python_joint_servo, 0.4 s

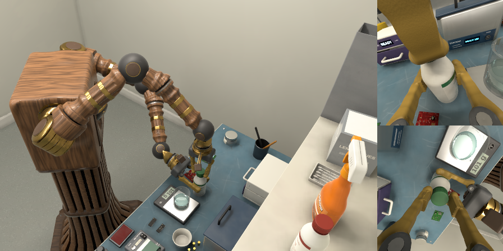R joints 130 -18 -23 93 -139 47 94, 515 -256 996, 2 -1 -100, -82 57 -2, 32. L joints 77 -14 60 68 -11 42 116, 522 -260 919, 69 -66 -29, -69 -72 0, 45. Torso joints 448. Camera 325 -973 1910, 14 72 -68, 99 -15 4
right.servo_j([2.264, -0.319, -0.396, 1.621, -2.434, 0.812, 1.637])
right.gripper.move(0.032)
left.servo_j([1.350, -0.250, 1.040, 1.194, -0.192, 0.727, 2.025])
left.gripper.move(0.045)
torso.move(0.448)

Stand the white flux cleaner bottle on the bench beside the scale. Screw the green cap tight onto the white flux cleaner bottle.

right.servo_j([2.264, -0.322, -0.398, 1.623, -2.432, 0.813, 1.645])
right.gripper.move(0.056)
left.servo_j([1.351, -0.252, 1.040, 1.195, -0.182, 0.736, 2.021])
left.gripper.move(0.072)
